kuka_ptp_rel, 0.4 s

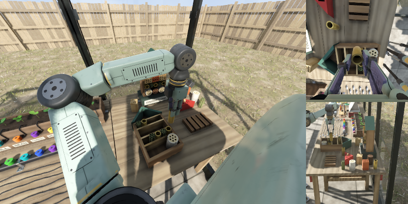R joints -7 111 69 113 62 99 -11, 450 -335 212, 1 -1 -100, -98 20 -1, 30. Torso joints 583. Base. Camera 224 -50 562, 61 -45 -65, -59 -80 0

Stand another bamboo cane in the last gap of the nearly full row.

PTP_REL {A1 -17.90, A2 -4.61, A3 -9.11, A4 12.91, A5 -4.10, A6 3.21, A7 5.91}
GRIP(25.4)
SET_torso({t1 1.1})
